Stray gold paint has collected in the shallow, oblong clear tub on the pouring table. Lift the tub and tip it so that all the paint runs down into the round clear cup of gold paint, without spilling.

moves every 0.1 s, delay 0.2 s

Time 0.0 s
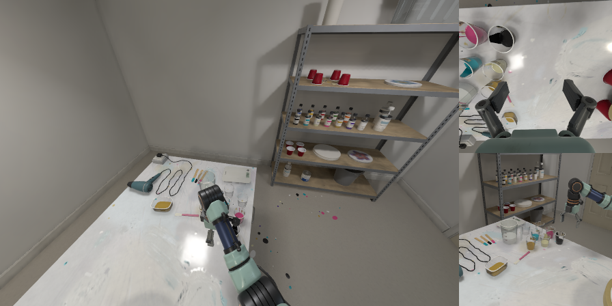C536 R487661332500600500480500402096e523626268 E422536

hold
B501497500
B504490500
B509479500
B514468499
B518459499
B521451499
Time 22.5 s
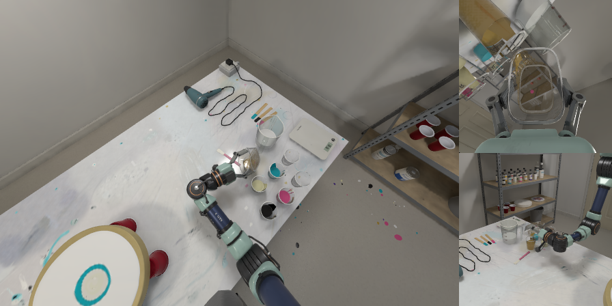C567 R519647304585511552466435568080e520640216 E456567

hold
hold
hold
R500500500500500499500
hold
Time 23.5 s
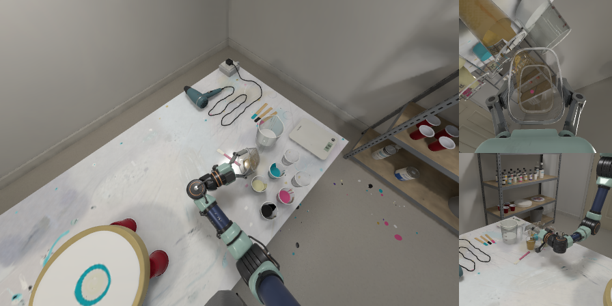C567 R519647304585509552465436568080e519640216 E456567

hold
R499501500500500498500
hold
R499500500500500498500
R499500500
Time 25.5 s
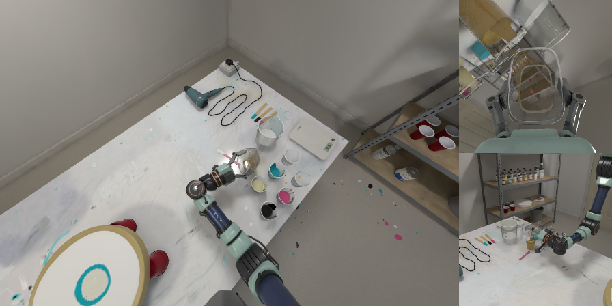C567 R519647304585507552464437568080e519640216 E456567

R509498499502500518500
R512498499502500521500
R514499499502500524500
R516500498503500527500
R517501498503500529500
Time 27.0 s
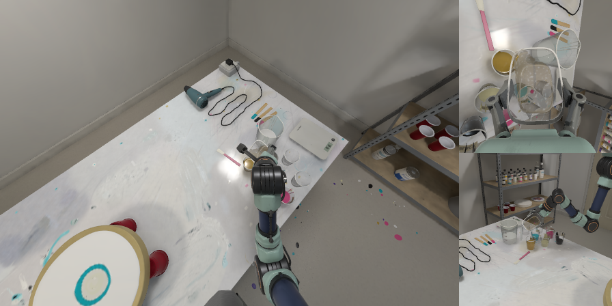C567 R533639306518578559554442560080e531641213 E456567

R467489531500494530500
R461495535499493529500
R456502538499493527500
R453507538499493524500
R452514537499493520500
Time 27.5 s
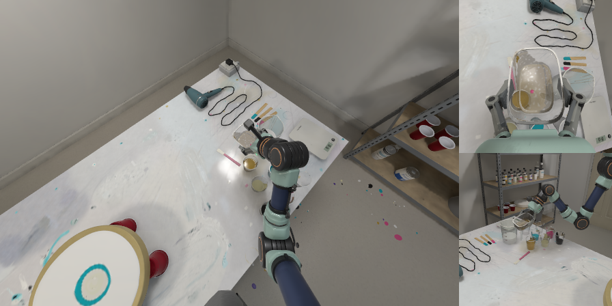C567 R518632322468574559571478567080e534638228 E456567

R452517537499493516500
R455522535499494511500
R454526535500495506500
R458532531500496502500
R461537528500496500500
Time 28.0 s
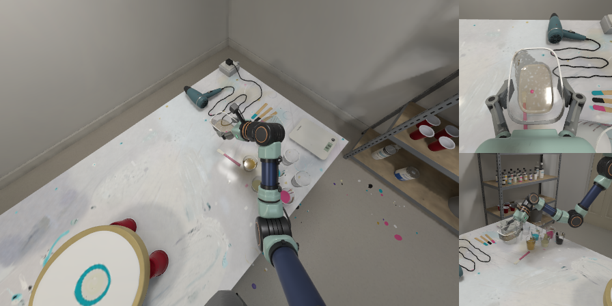C567 R495640342442562552566500575080e532633239 E456567

R466544525500497500500
R471547520501498500500
R479548513
R484547509
R491541505
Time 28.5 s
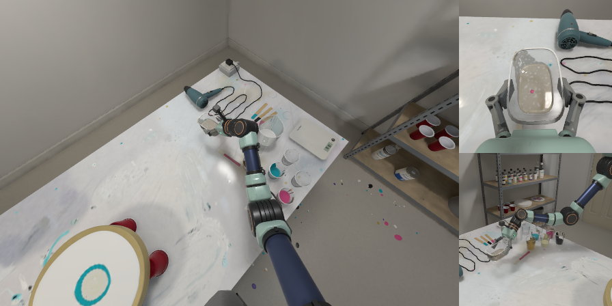C567 R479657354438561549562501578080e526626250 E456567

R494535502
R496527500
R498519499
R499511499
hold
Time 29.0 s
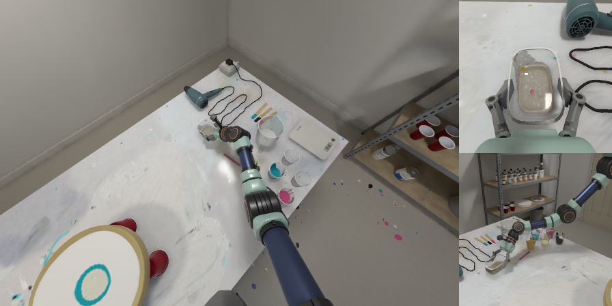C567 R474677358438561549562500578080e523621256 E456567

R499502500
hold
hold
R500501499
hold
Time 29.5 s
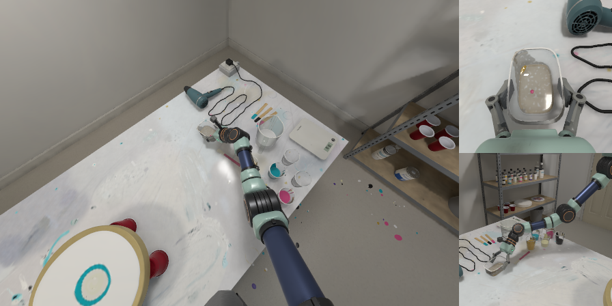C567 R474679358438561549562500578080e523620257 E456567

hold
hold
hold
R500501499500499500516
hold
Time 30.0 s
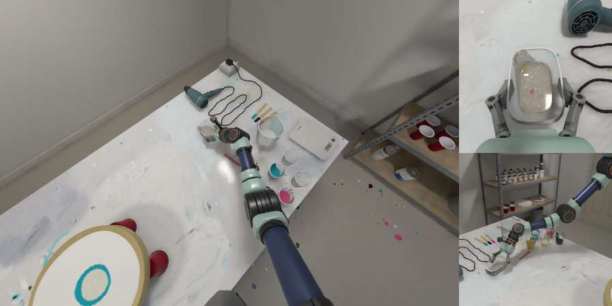C567 R474679358438561549562500578080e523620257 E456567

hold
hold
hold
R500496500
R501491500
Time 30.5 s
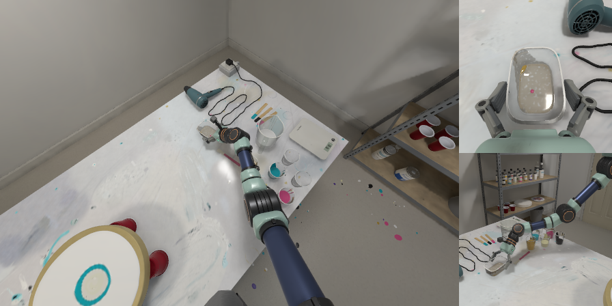C567 R474679357438561549561500579096e523620257 E456567

R502484499
R504477497
R508470494
R511468491
R513471490
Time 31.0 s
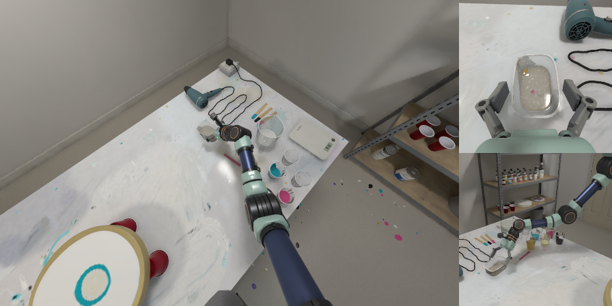C567 R475671356438561549561500579096e524623254 E456567

R512477490500500500500
R508485494
R504493497
R501497499
hold
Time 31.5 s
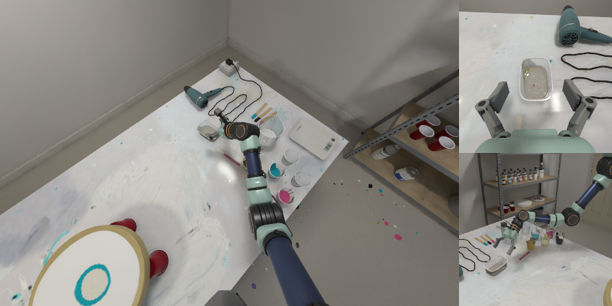C567 R481659352438562549562500579096e527628248 E456567

hold
hold
hold
hold
hold
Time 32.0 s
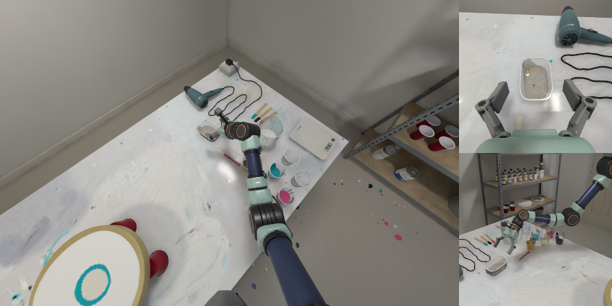C567 R481659352438561549562500579096e527628248 E456567

hold
hold
hold
hold
hold
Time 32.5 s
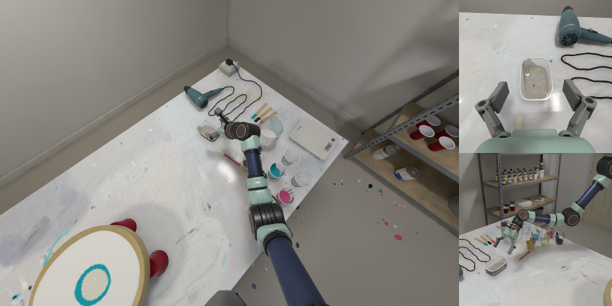C567 R481659352438561549562500579096e527628248 E456567

hold
hold
hold
hold
hold
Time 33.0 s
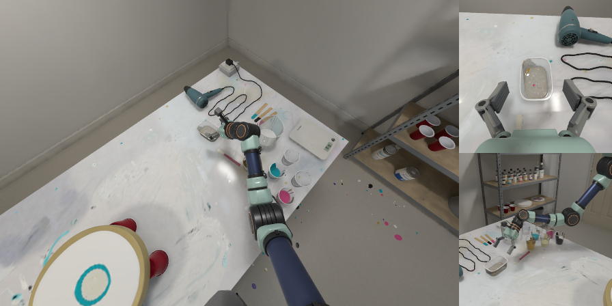C567 R481659352438561549562500579096e527628248 E456567

done
